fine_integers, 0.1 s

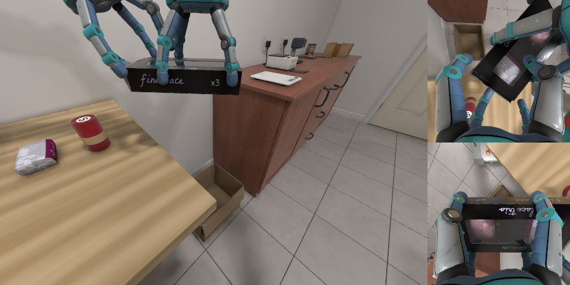R 438 36 159, 2 1 -100, 71 70 2, 126, tips 0 -71 123, 72 0 122, 0 72 122, -72 0 122. L 437 140 174, 3 -39 -92, -2 -92 39, 68, tips 0 60 123, 63 0 123, 0 -21 123, -63 0 123. Base. Camera 163 3 214, 78 3 -62, 4 -100 0
43759,3575,15927,12074,28843,218,12610,0,-7139,12263,7237,0,12211,0,7225,12242,-7214,0,12199,43684,14020,17435,27395,-256,482,6789,0,5994,12325,6258,0,12349,0,-2134,12287,-6255,0,12315,0,0,0

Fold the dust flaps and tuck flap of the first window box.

43766,3568,15945,12074,28846,223,11522,0,-5121,12737,5136,-400,12711,-100,4782,12836,-4915,-600,12700,43629,13702,17499,27221,-248,410,6736,0,5984,12286,6248,0,12357,0,-2140,12290,-6265,0,12306,5,-3,6
